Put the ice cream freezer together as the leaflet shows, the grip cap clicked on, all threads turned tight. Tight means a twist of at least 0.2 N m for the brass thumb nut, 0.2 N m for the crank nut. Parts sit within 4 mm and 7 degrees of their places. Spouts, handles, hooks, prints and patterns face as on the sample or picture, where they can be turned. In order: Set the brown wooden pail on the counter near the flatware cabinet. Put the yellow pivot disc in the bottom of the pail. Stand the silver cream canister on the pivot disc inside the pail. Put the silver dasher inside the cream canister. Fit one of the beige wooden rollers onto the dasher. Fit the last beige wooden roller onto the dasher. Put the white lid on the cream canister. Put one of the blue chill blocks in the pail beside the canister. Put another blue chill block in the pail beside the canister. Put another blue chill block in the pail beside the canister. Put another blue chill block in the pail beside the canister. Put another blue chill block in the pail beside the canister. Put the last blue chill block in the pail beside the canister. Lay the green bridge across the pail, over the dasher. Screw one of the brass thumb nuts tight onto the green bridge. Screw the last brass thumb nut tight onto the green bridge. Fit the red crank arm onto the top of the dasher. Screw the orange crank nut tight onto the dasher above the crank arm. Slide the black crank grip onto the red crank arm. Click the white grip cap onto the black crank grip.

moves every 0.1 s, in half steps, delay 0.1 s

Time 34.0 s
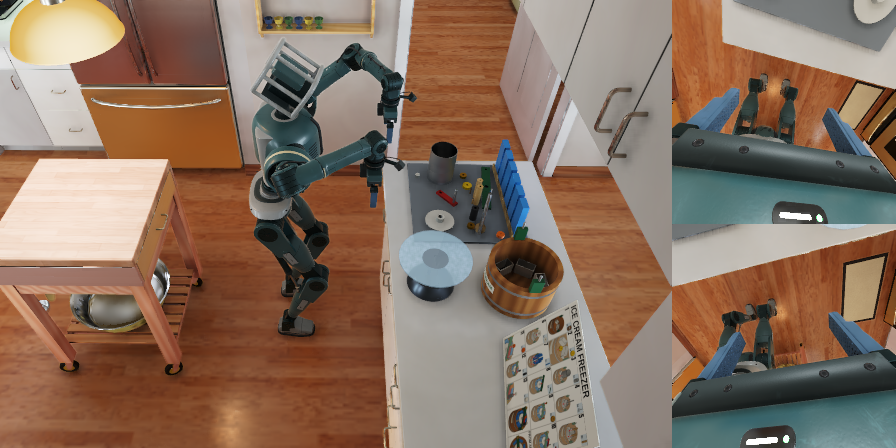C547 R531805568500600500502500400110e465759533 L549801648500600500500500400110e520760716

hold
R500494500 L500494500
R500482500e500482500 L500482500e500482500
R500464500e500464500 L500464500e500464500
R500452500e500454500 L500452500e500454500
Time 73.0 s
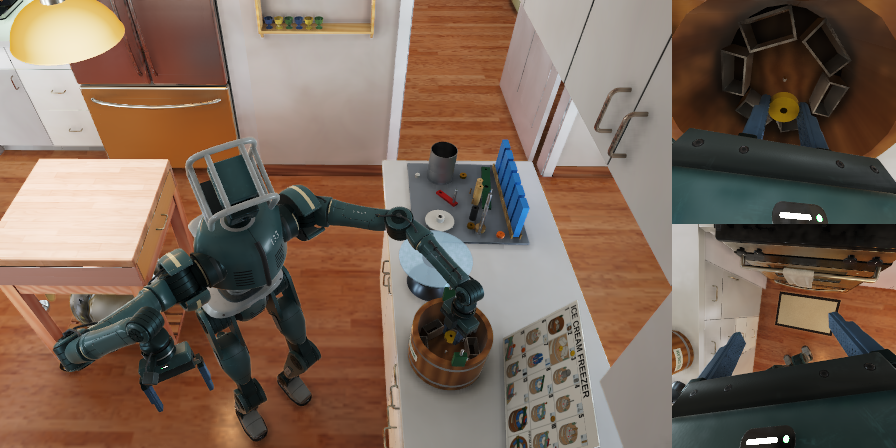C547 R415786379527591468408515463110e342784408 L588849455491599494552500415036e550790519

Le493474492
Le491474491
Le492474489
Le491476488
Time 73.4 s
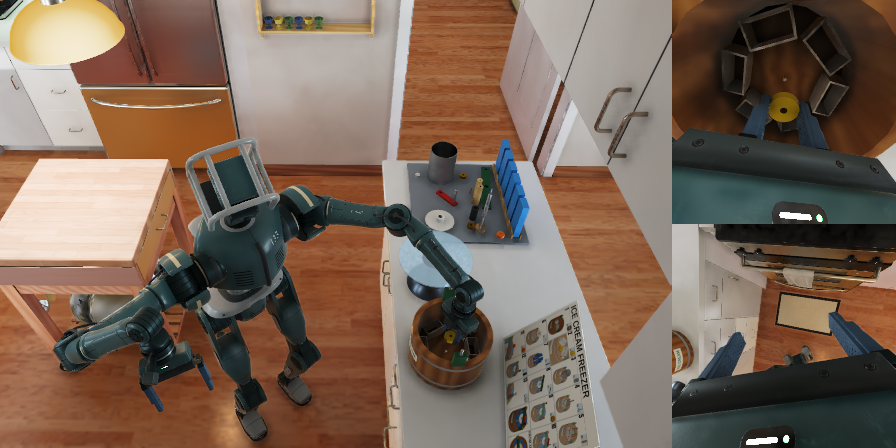C547 R415787379527591468408515464110e342784408 L588849455491599494552500415036e548785517

Le490478485
L500500500500502500500e490478485
Le492484489
hold
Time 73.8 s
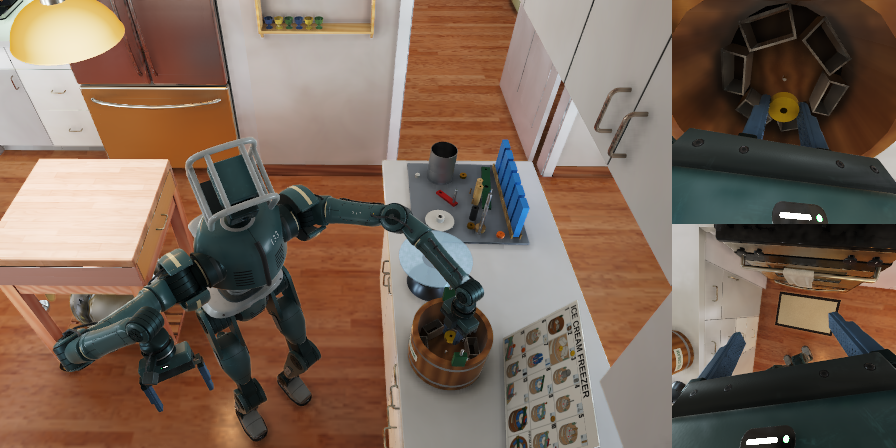C547 R415786379527591468408515463110e342784408 L588849454491599494552500414036e546780515

hold
hold
hold
L500514500
L500530500e508522507
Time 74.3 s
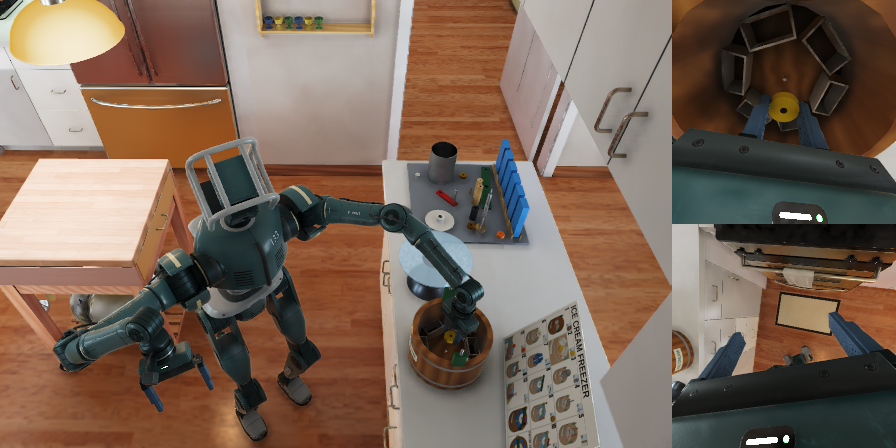C547 R415787379527591468408515464110e342784408 L588849455491599494552500414036e546779514

L500552500e511538508
L501564503e512548507
L500556500e509544505
L500538500e505532503
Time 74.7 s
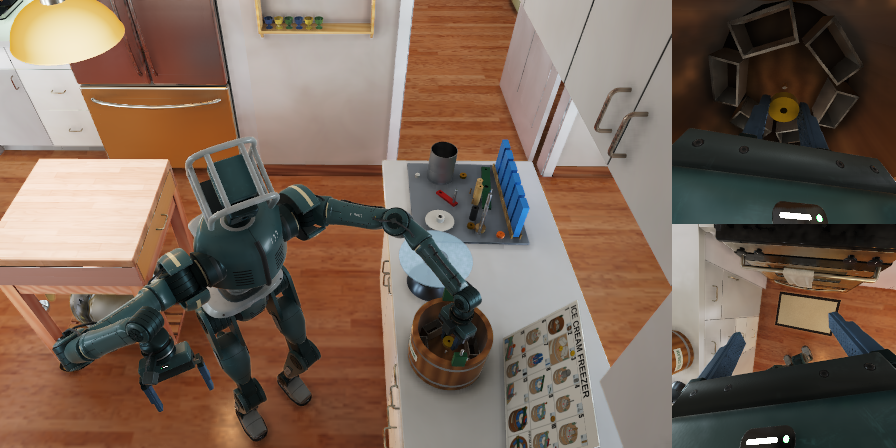C547 R415787379527591468408515464110e342784408 L588859455491599494552500414036e548786515

L500518500e502516501
L500506500
hold
hold
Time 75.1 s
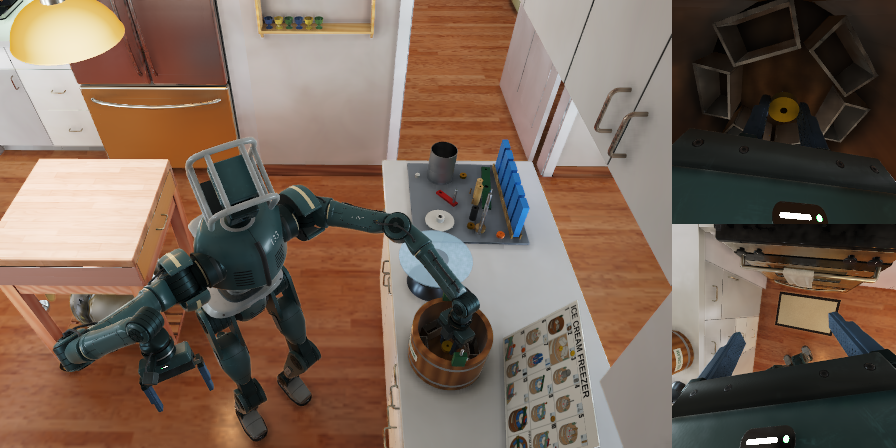C547 R415786379527591468408515464110e342784408 L588864455491599494552500414036e548791515

L500508500
L500516500498502499500
L500520500e504516505
L500520500e503520504
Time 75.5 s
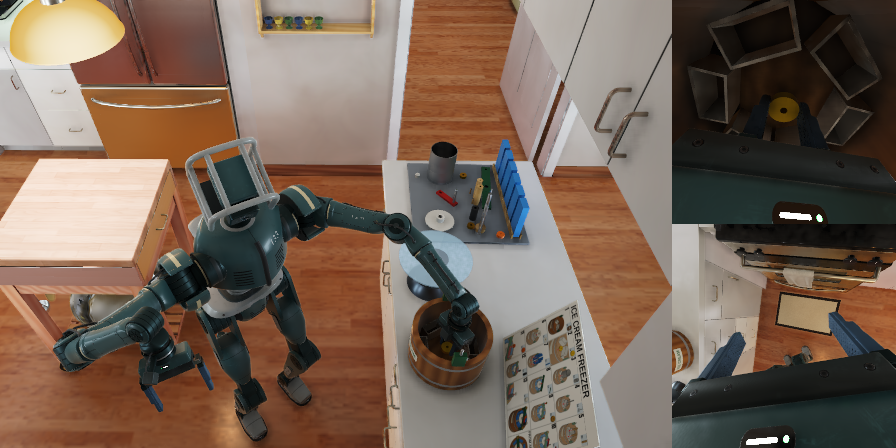C547 R415787379527591468408515464110e342784408 L588866455491599493551499414036e549792515

L499520502
L500518500
L500516500e502516501
L500516500e503520499
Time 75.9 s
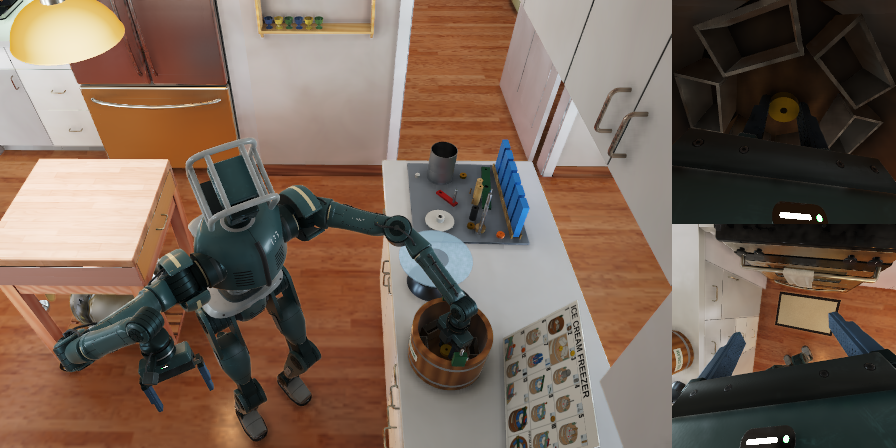C547 R415786379527591468408515463110e342784408 L588870454491599493551499414036e549795516

L502510501
hold
hold
L500502500500500500512
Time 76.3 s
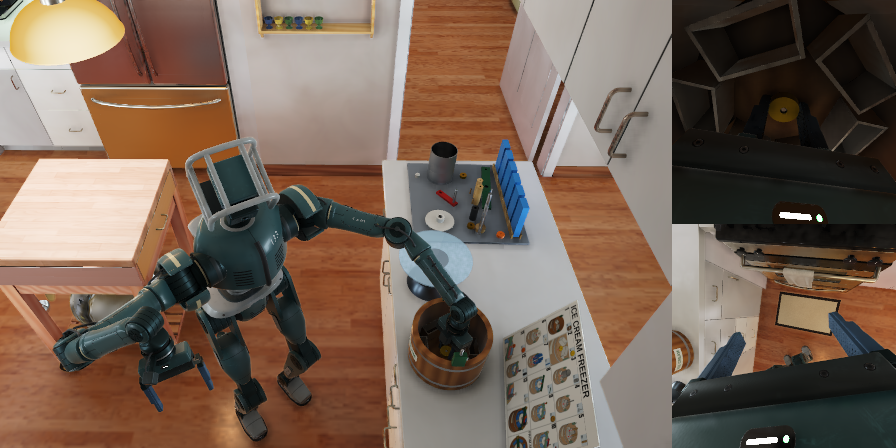C547 R414787379527591468408515464110e342784408 L588872454491599493551499414036e549798516

hold
hold
L499502502
hold
hold
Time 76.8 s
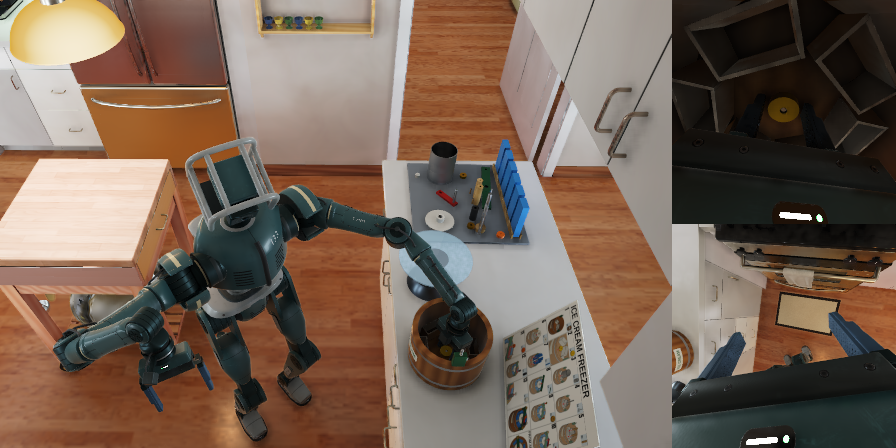C547 R414787379527591468408515464110e342784408 L588872454491599493551499414048e549798516

L500488500
L500472500501502498500
L501442503501508498500
L502420505500514500500
L502406508499526497500
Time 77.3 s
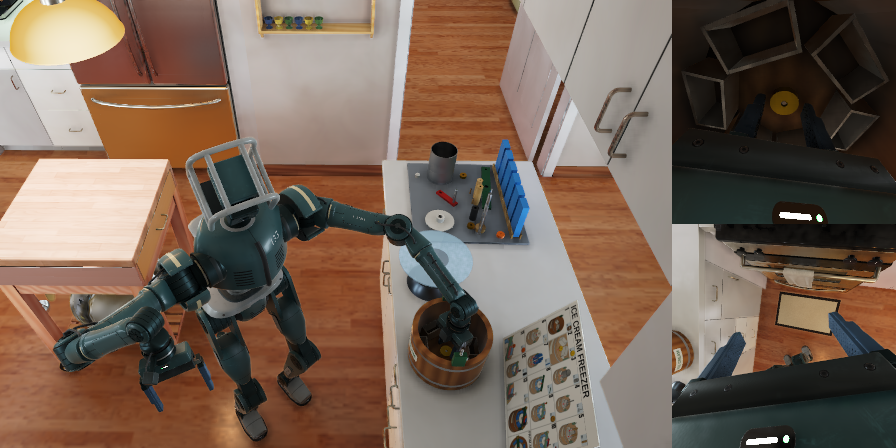C547 R415787379527591468408515464110e342784408 L588866455492599494549499413048e549794517

L503404515498538495500
L503402520498550495500e498448524
L505402523498562495500
L505406528501574494500
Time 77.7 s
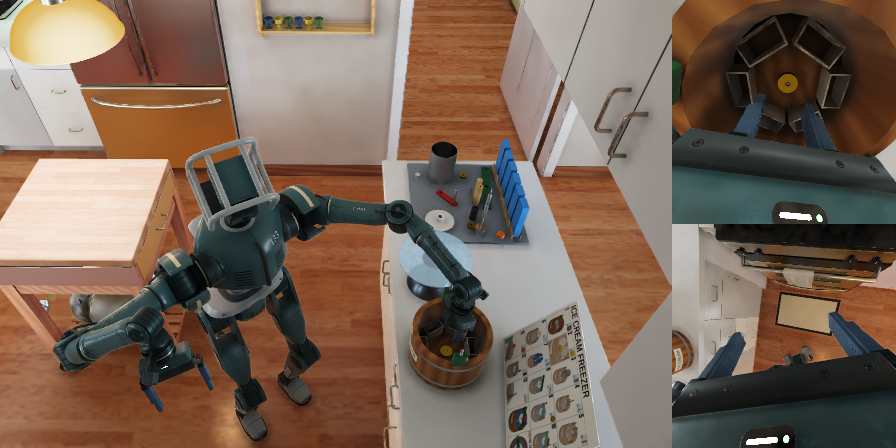C547 R415787379527591468408515464110e342784408 L589845458494600495524496403048e550784522

L506412531501578494500
L505420528501576494500
L504432525501568494500e494470515
L504454518502548496500e493476508
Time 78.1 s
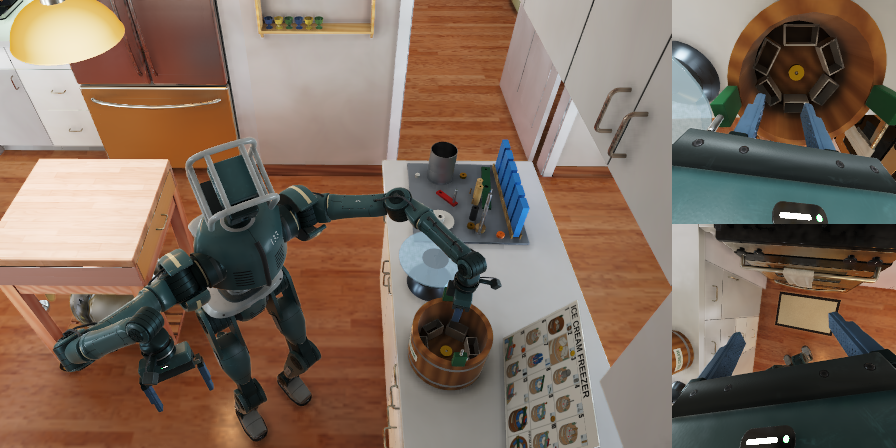C547 R415786379527591468408515464110e342784408 L590826464497600497469496405048e549777527

L502472513501532498500
hold
L501498503502504501500
hold
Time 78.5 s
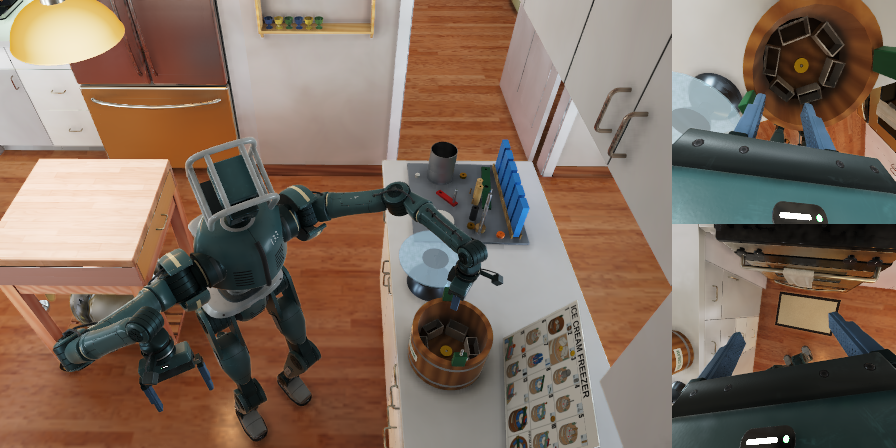C547 R414786379527591468408515464110e342784408 L591819467499600498445498416048e548773529

L501500498500500500500
B500501501
L500502500 B501503506
B503506514
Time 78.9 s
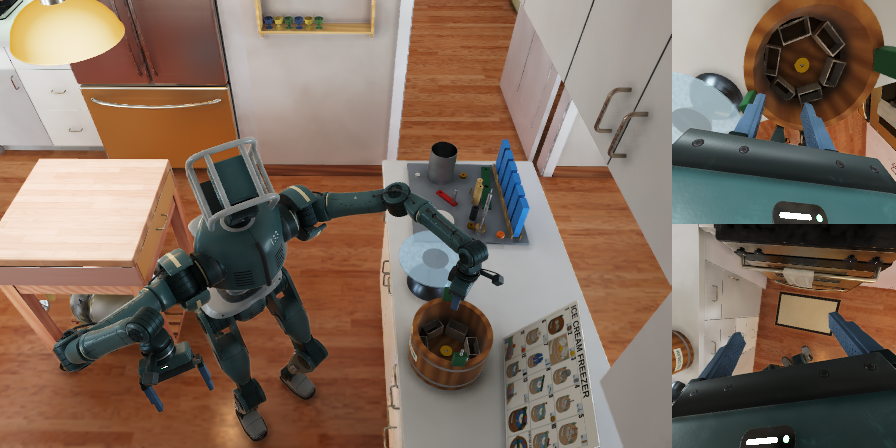C547 R415787379527591468408515463110e342784408 L591819467498600499445498416048e548773529

L502502501 B505511525
B507516536
B508521546
B509524554
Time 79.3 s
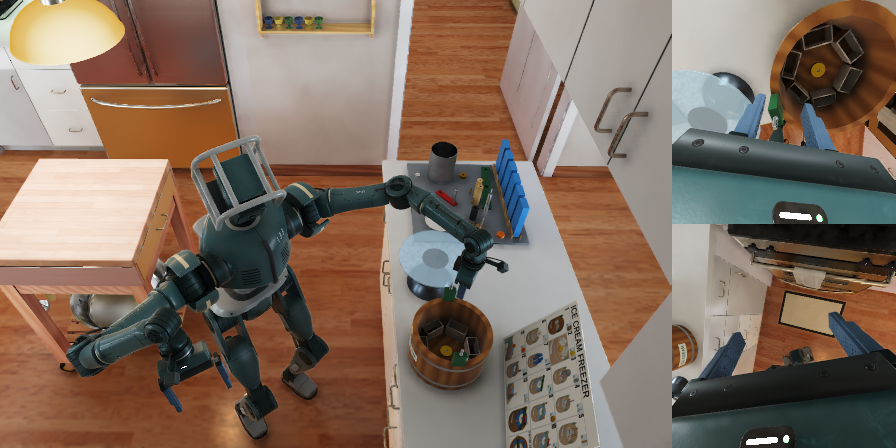C547 R428787379530591470411515457110e355784404 L598819480499600499451498413048e552773539

B510528563
B511530568
B512532573
B513534576
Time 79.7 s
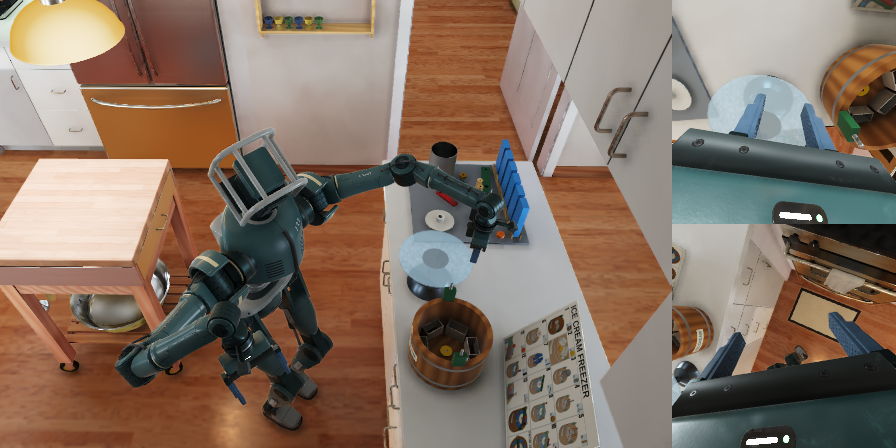C547 R465787387534591476420515442110e388784397 L613819517499600498468498405048e557773566

B513536579
B513536580
B512535579
B512534578
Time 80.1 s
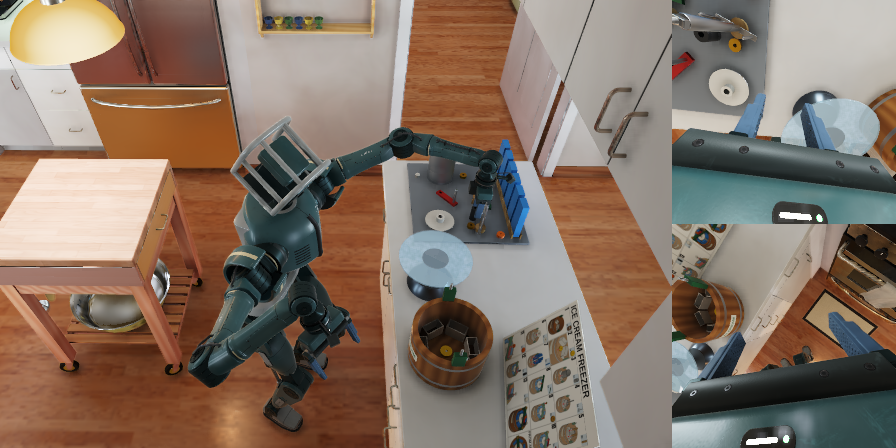C547 R509787407539591484436514425110e431784398 L623819567499600498491498400048e556774602

B512533574
B511531568
B510527561
B509524554
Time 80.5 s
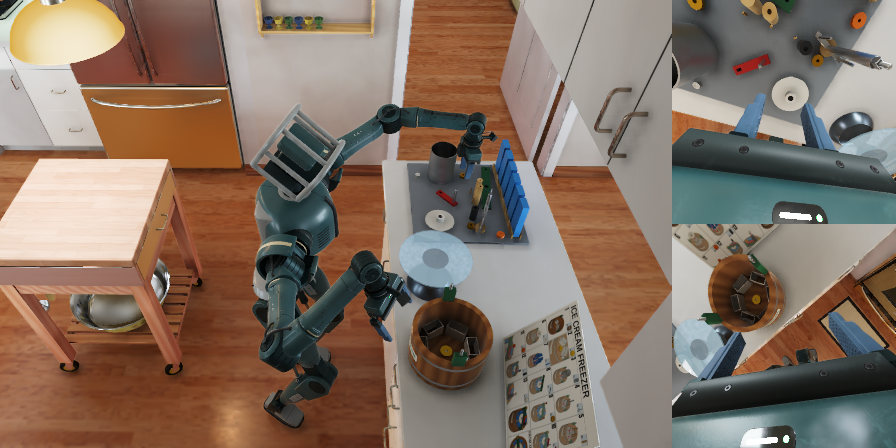C547 R545787434541591493454514412110e471784409 L620819616499600498513498401048e547773635

B508520547
B506515536
B505511527
B503507515
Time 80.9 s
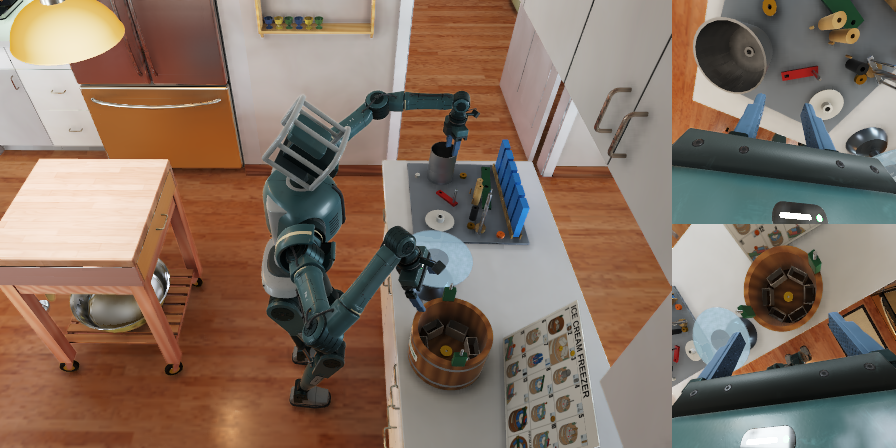C547 R564786455542591499467514407110e494784420 L612819646500600498527498404048e538774654

hold
hold
hold
hold
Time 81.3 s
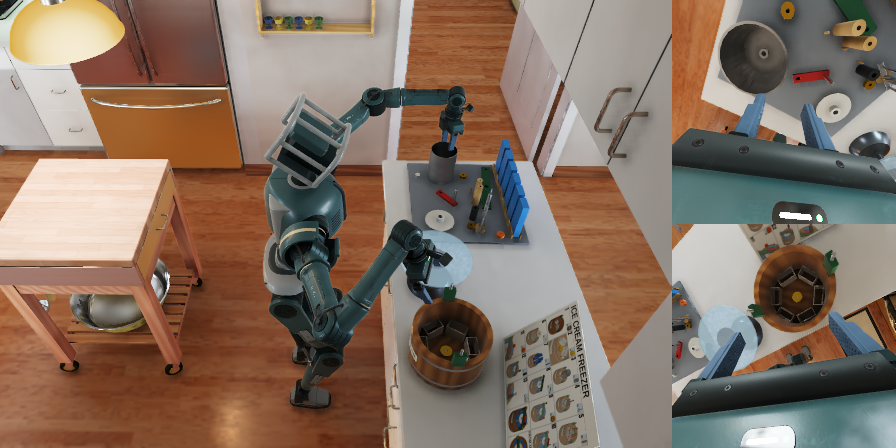C547 R567786459542591500470514406110e499784422 L611819652500600498530498405048e536773658

hold
hold
hold
L504504502500512500500
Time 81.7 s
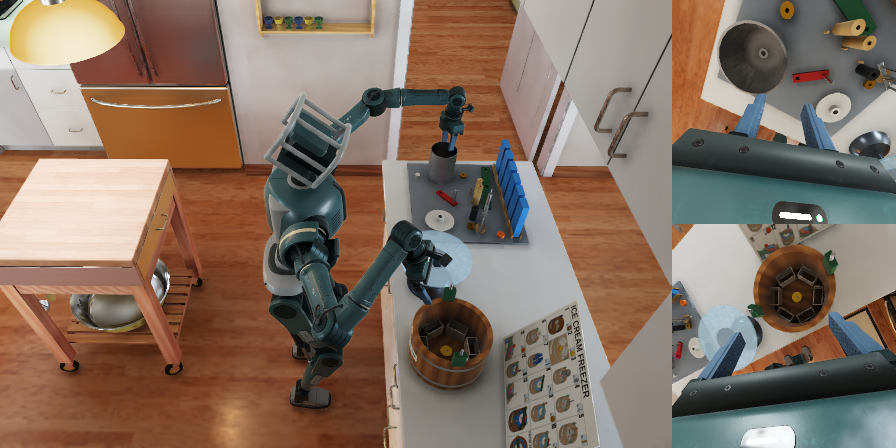C547 R567786459542591501470515406110e499784422 L611819652500600498530498405048e536773658

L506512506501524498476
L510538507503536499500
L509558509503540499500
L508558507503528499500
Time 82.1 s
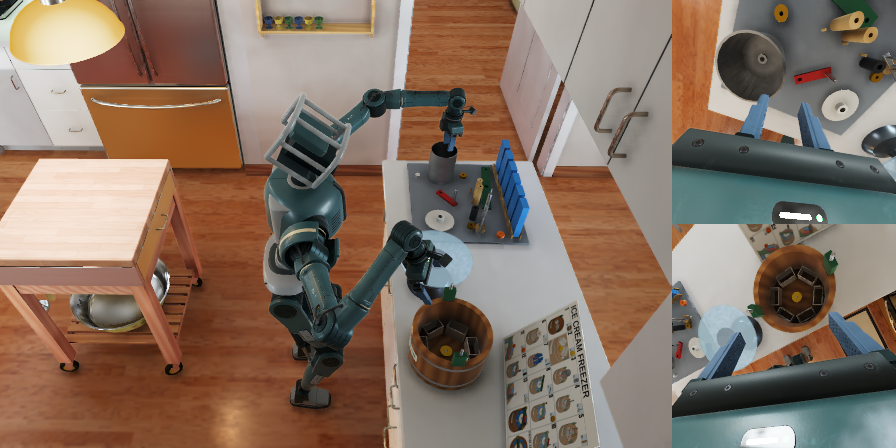C547 R567786459542591501470515406110e499784422 L612823652500600499514499401035e537775658

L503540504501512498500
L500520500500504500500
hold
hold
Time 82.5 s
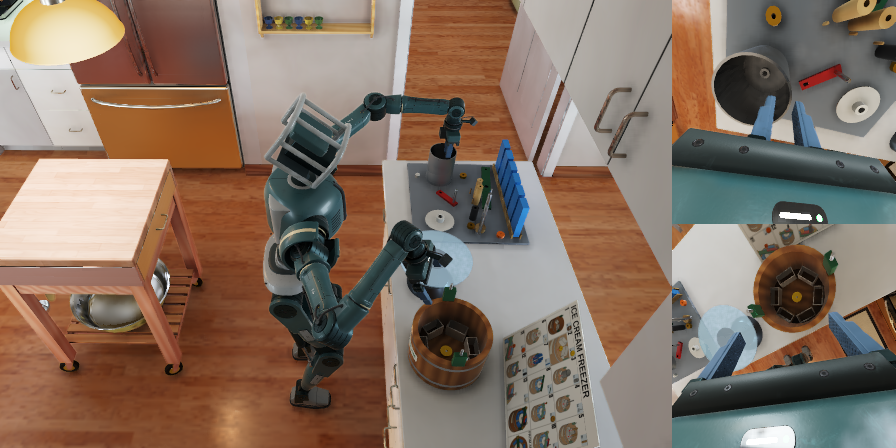C547 R567786459542591501470515406110e499784422 L613832653500600500501500400024e537780659

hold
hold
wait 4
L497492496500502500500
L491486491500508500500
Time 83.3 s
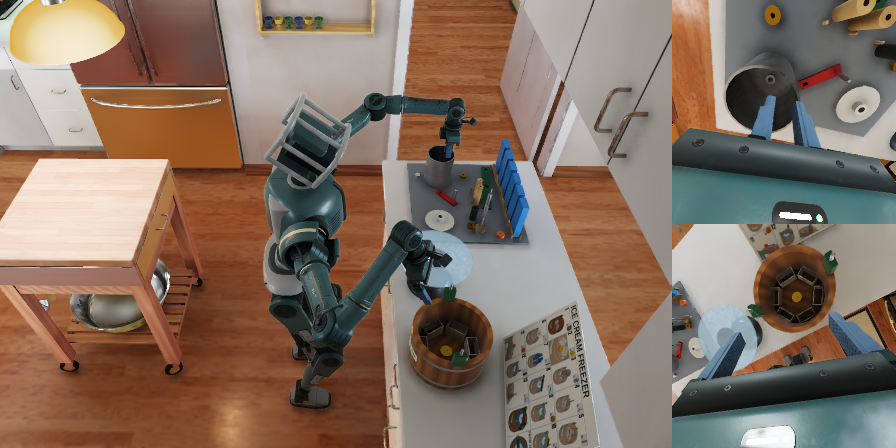C547 R567787459542591501470515406110e499784422 L613832653500600500501500400024e538780659

L479490480500516500500
L468500471500524500500e473488524
L473506474498520499500e478490520
L484510484498514499500
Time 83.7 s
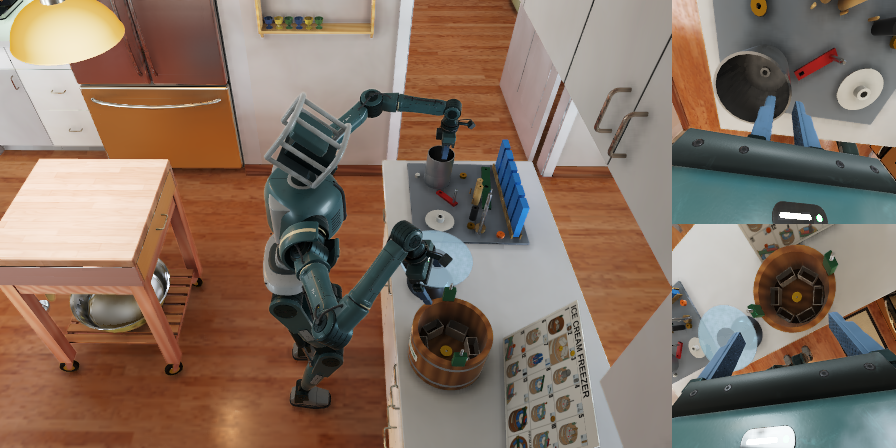C547 R567786459542591501470515406110e499784422 L608831648501600500487500401024e534778662

L493508492
hold
hold
hold
L500514500
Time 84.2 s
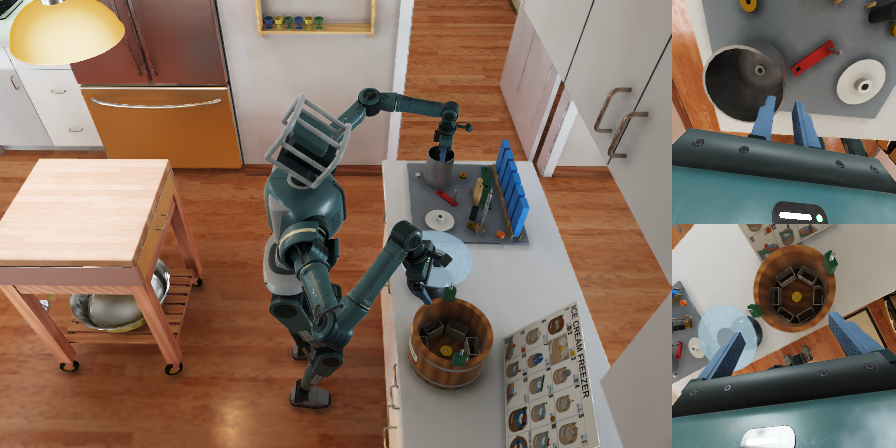C547 R567787459542591501470515406110e499784422 L606832647501600499483499401024e532778664

L499530502
L499546502
L500552500502500501500
L500546500
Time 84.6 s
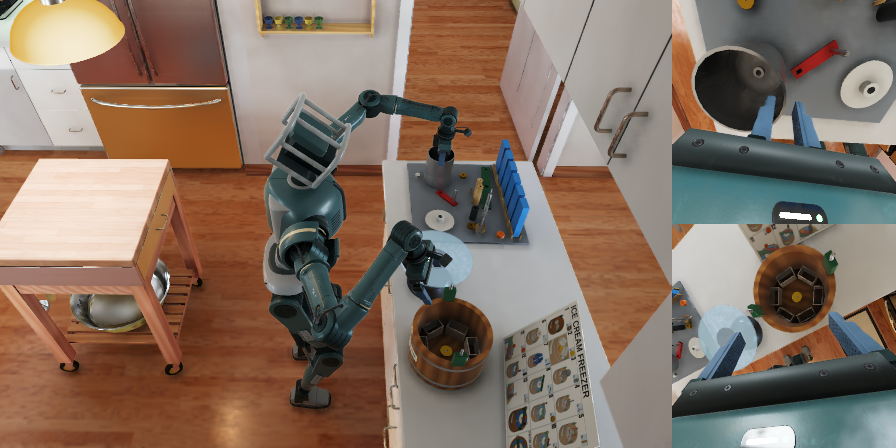C547 R567786459542591501470515406110e499784422 L606839647501600499484499401024e533780665

L500530500
L500514500
hold
hold
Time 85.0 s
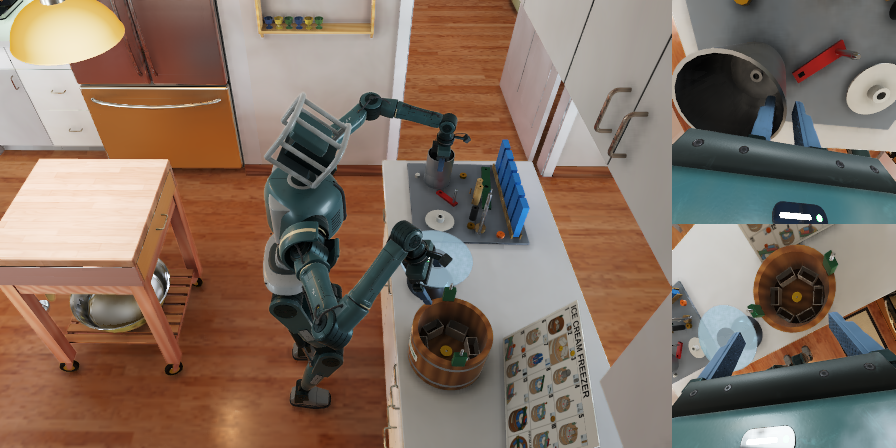C547 R567786459542591501470515406110e499784422 L606845647500600500484500401024e533783665

L500500500500500500476
hold
hold
hold
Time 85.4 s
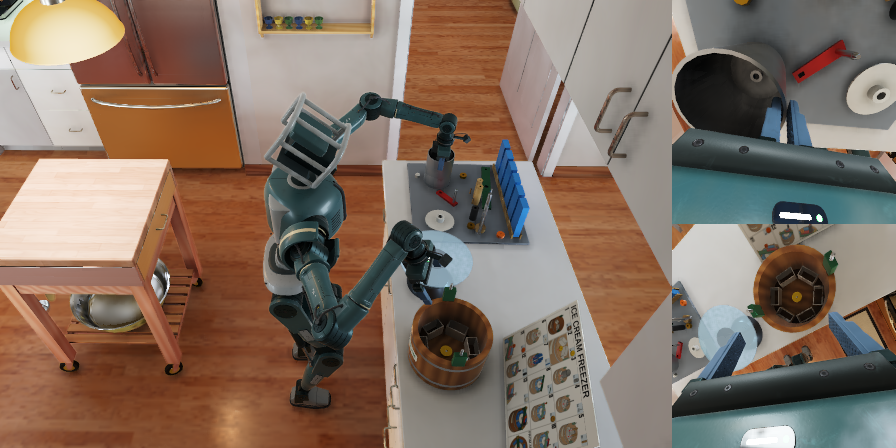C547 R567787459542591501470515406110e499784422 L606845647500600500484500401005e533783665

hold
hold
L499488497
L498472492500502500500
L496448475500506500500e497472494
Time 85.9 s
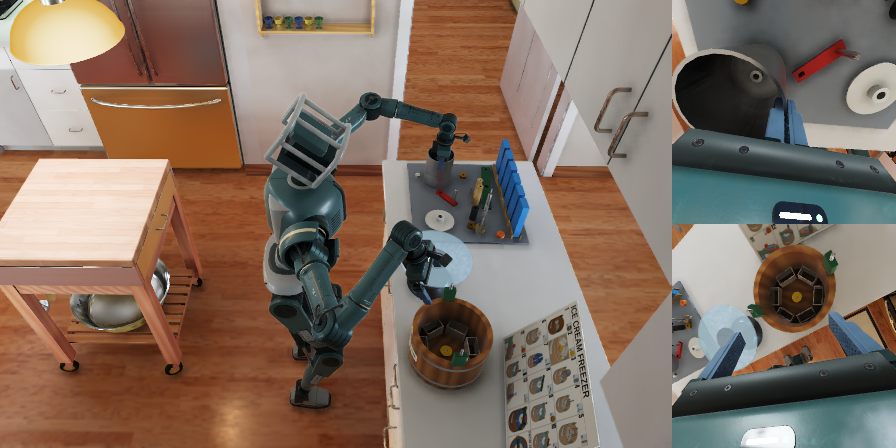C547 R567787459542591501470515406110e499784422 L606844647500600500484500401003e533783665

L492430459501512498500
L488422446503514499500
L486424438500516500500
L485428431500518500500
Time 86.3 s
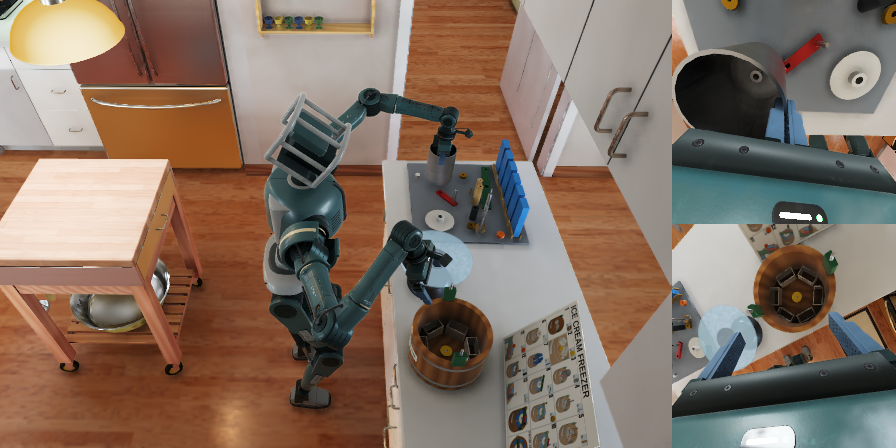C547 R567787459542591501470515406110e499784422 L604831639500600500477500403003e533777663

L485432431501518498500e504464475
L485434428501518498500e506462472
L483434427500518500500e508466468
L484436430500518500500e511468467
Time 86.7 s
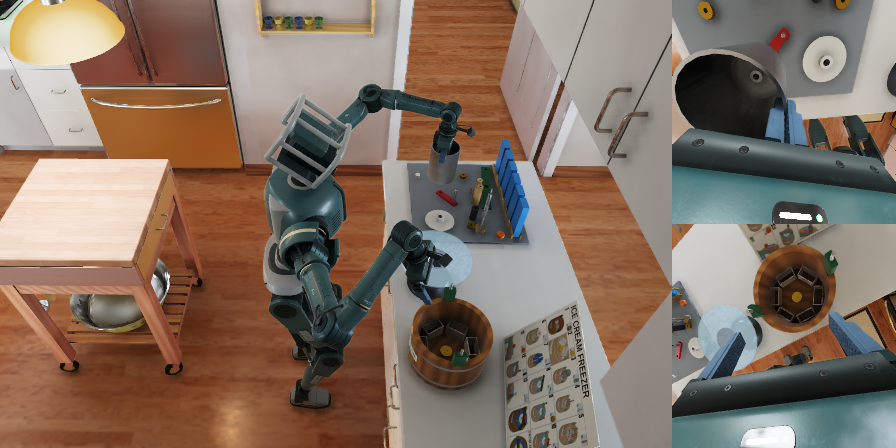C547 R567787459542591501470515406110e499784422 L601817624500600500464500407003e534770658

L486446438502516501500e510472469
L490460451501512498500e507478474
L494478469501508498500
L496490486
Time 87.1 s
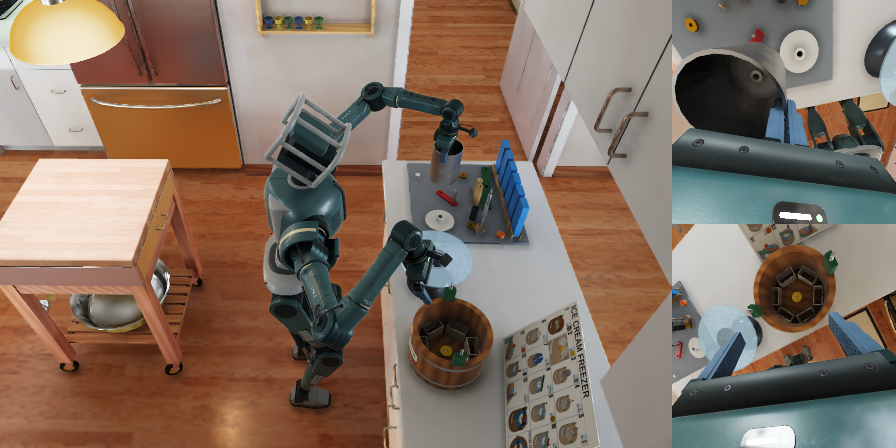C547 R567787459542591501470515406110e499784422 L598805611500600500453500412003e536764652

L499494497500502500500
hold
hold
L500500500503500499500 B500499499
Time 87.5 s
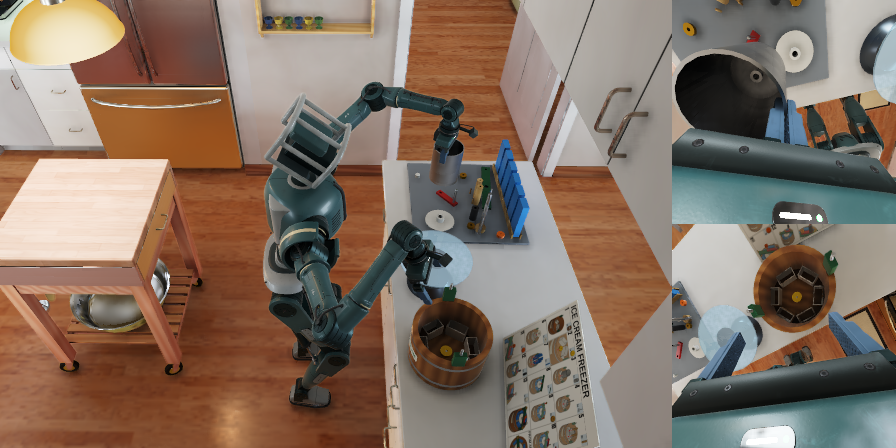C547 R567786459542591501470515406110e499784422 L597804609500600499451499413003e536763651

B502496493
B505491481
B508484466
B510477453
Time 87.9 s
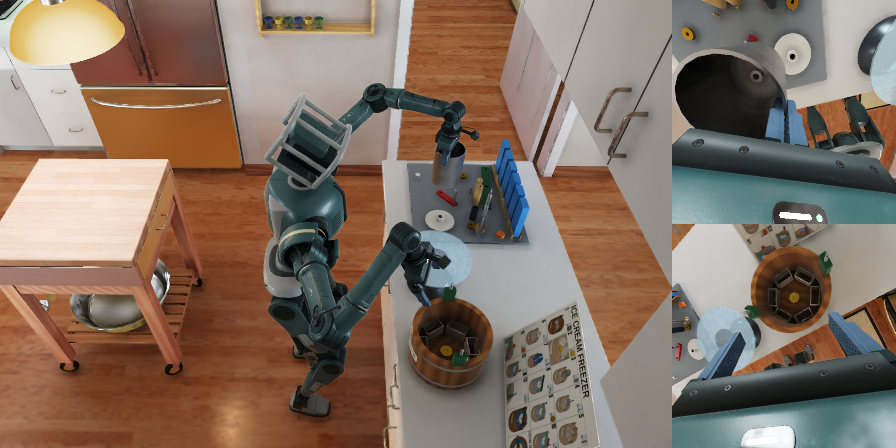C547 R565786456542591499467514407110e496784420 L599804605500600500449500414003e539763647

B512472443
B514468436
B515466431
B515465428
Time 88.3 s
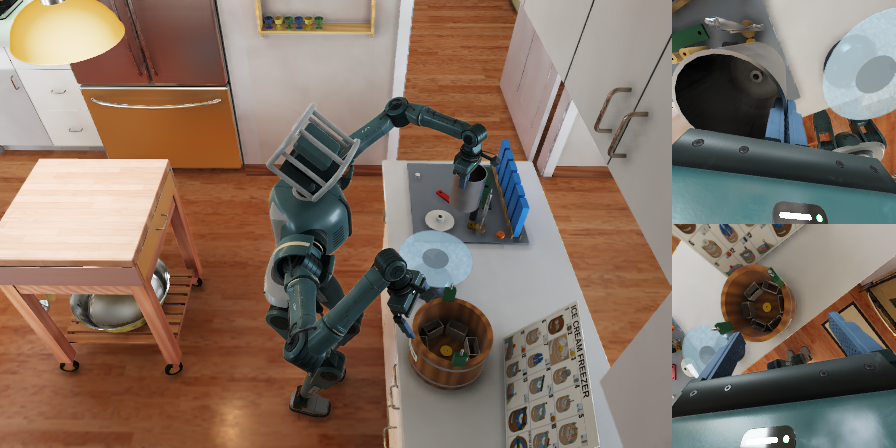C547 R553786429541591493453515413110e479784405 L611804571500600500436500423003e559763623

B515465430
B514467433
B512471440
B511475449
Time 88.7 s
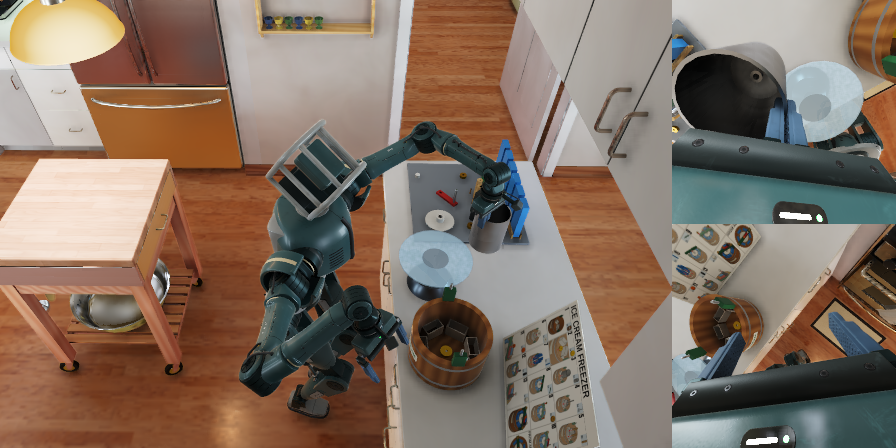C547 R531787398539591484436515425110e454784391 L617804525500600500421500439003e577763587

B509481461
B506487474
B502494488
hold
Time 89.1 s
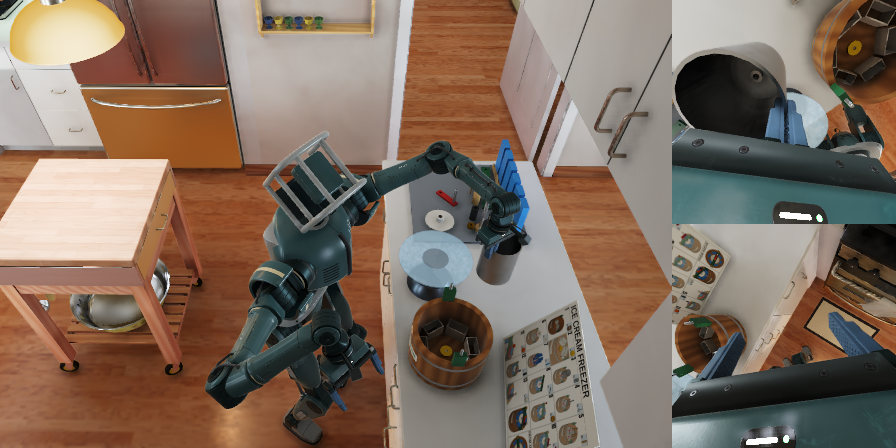C547 R515787383537591480427515434110e437784385 L616804497500600500414500449003e584763564

hold
hold
hold
hold
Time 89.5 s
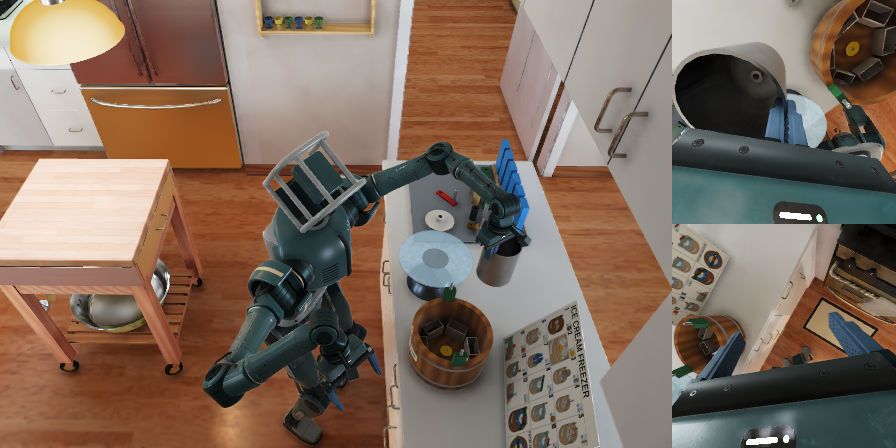C547 R515786383537591479426515434110e437784385 L616804497500600500414500449003e584763564

hold
hold
L495492488501504498500
L488486471501508498500
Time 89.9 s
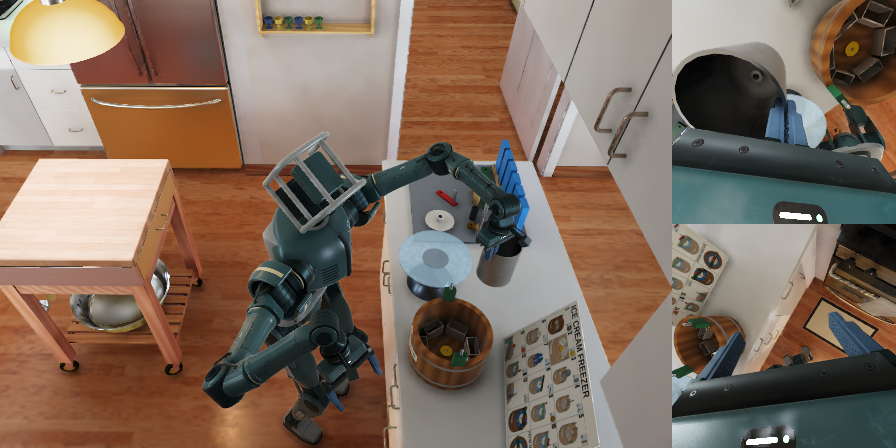C547 R515787383537591479426515434110e437784385 L616804497500600500414500449003e584763564

L476484444500514500500
L465488422500520500500
L453492411501524498500e490490426
L444494410501526498500e486488429
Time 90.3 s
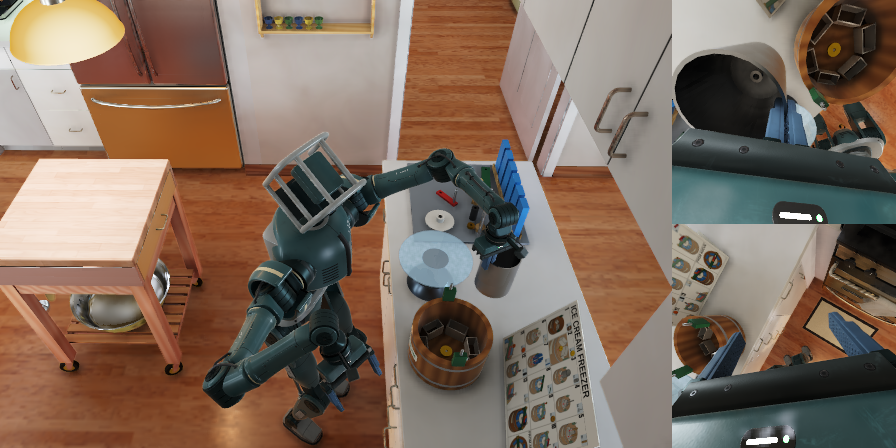C547 R515787383537591479426515434110e437784385 L610802484500600500408500460003e584762554

L434494416498526499500e484490437
L427498421498526499500e482492440
L419502431501526498500e481494447
L414504440501526498500e480492453
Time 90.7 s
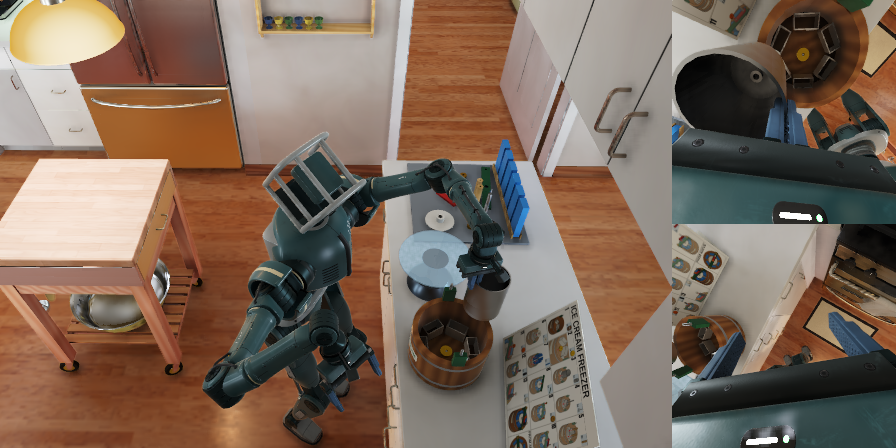C547 R514787383537591479426515434110e437784385 L596802466500600500402500479003e581760540

L412508448500526500500e483494461
L416512457500524500500e484496466
L441518475500516500500e491500479
L464520487500508500500e497504489
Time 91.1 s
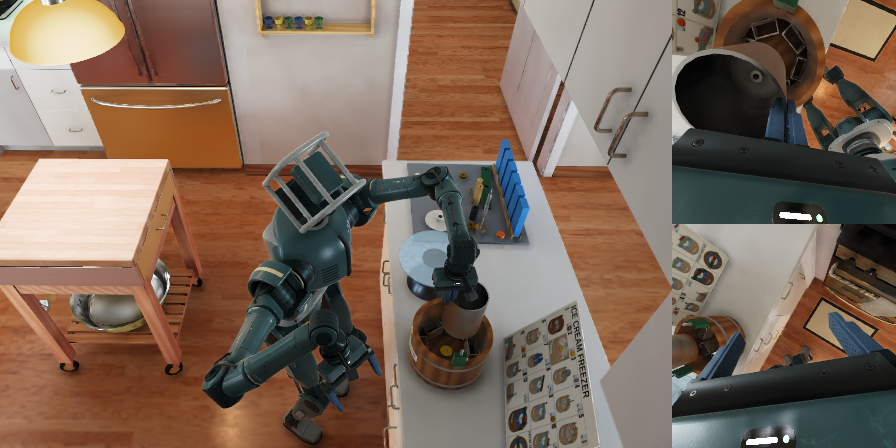C547 R514787383537591479426515434110e437784385 L578804456500600500400500497003e577759531

L487510495e499502497
Le500498500
L500498500
hold
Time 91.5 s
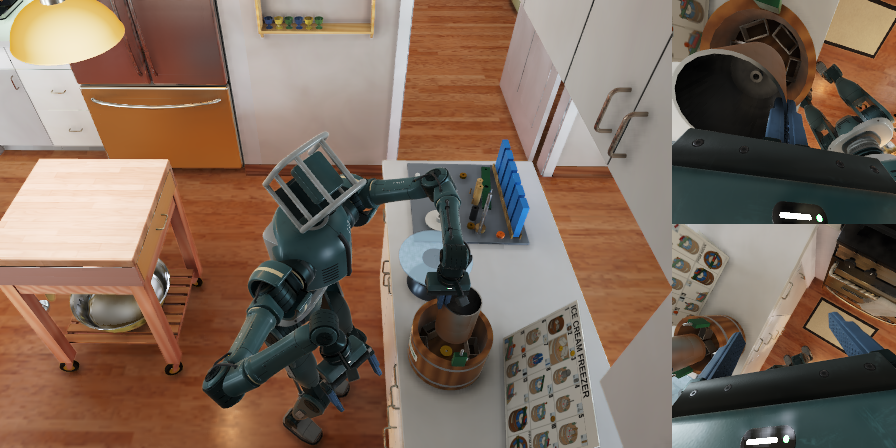C547 R514786383537591479426515434110e437784385 L575806455500600500400500499003e577760529

hold
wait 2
L501498503
hold
hold
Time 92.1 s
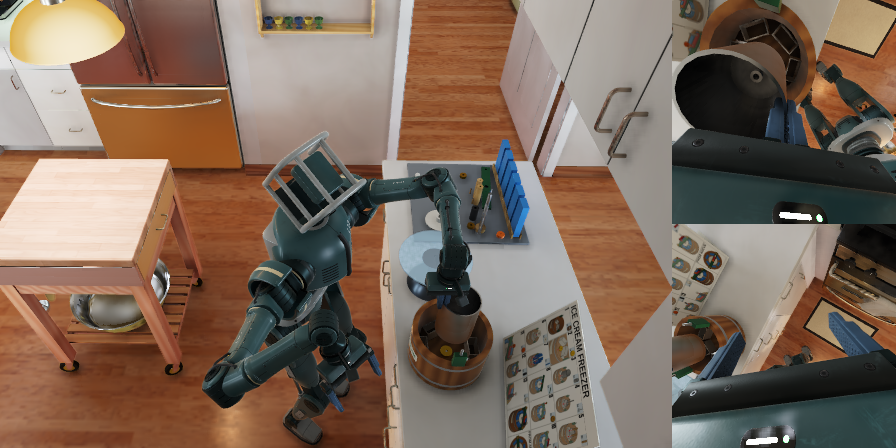C547 R514787383537591479426515434110e436784385 L575807455500600500400500499003e577760530

hold
L500510500499502497500
L500526500499504497500
L501552503
L499572502e514526503
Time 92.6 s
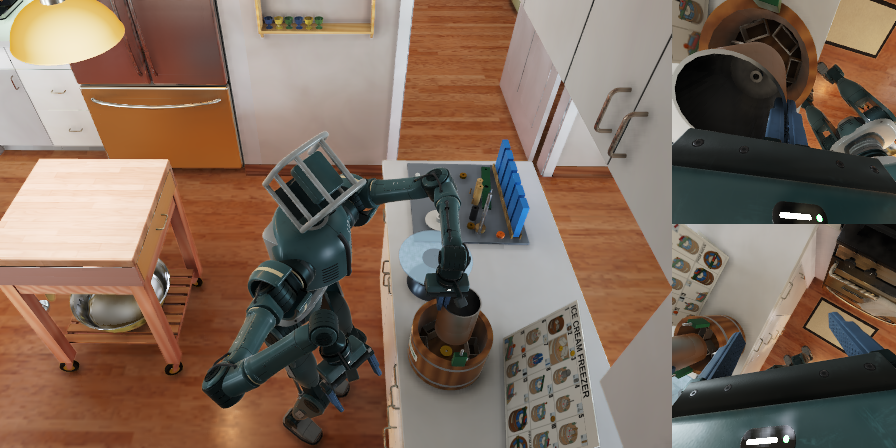C547 R514787383537591479426515434110e436784385 L575809455501600500400501500003e578761530

L500582500e514530499
L500582500e514532496
L500578500e514532496
L499570502e512528495
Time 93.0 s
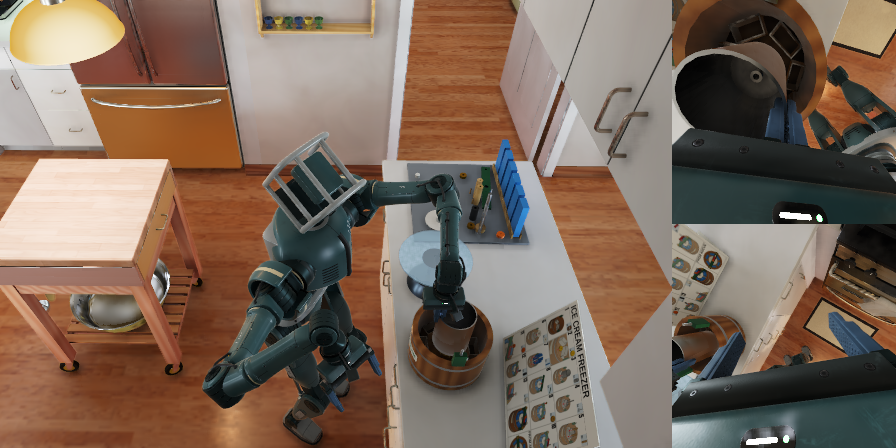C547 R514787383537591479426515434110e437784385 L575826455500600500400500500003e581768530

L500548500e506520497
L500530500e502512496
L498520499e501508498
L500516500e501506498
